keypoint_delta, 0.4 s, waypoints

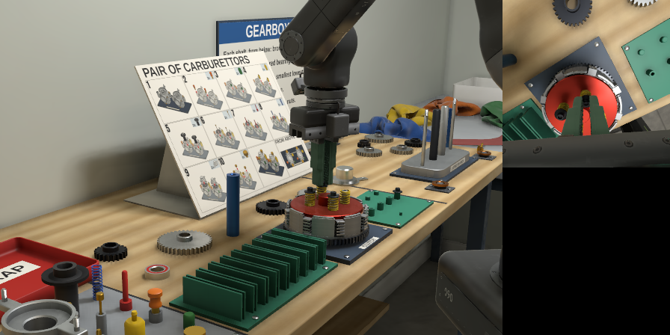R 124 303 1082, 0 100 0, 86 0 51, 9. Base. Camera 394, 0 26 97, 100 -1 0

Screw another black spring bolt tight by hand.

R500500500507500524493499478 B500500500
